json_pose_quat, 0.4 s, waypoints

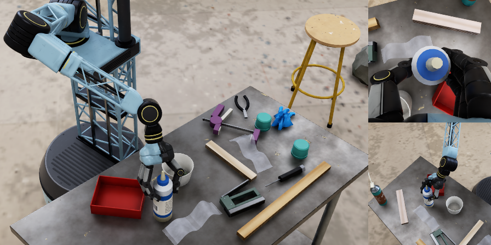R 385 775 139, 30 47 -83, 85 -53 0, 58, tips 0 -40 176, 30 29 178, 0 41 178, -30 35 178. Camera 1259 1466 1553, -58 -41 -70, -61 79 4
{"arm": {"position": [0.385, 0.775, 0.139], "rotation": [0.140, -0.837, -0.463, -0.256], "gripper": 0.058, "thumb": [0.000, -0.040, 0.176], "index": [0.030, 0.029, 0.178], "middle": [0.000, 0.041, 0.178], "ring": [-0.030, 0.035, 0.178]}}

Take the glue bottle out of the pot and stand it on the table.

{"arm": {"position": [0.386, 0.774, 0.138], "rotation": [0.140, -0.838, -0.462, -0.255], "gripper": 0.067, "thumb": [0.000, -0.046, 0.176], "index": [0.030, 0.037, 0.178], "middle": [0.000, 0.047, 0.178], "ring": [-0.030, 0.042, 0.178]}}
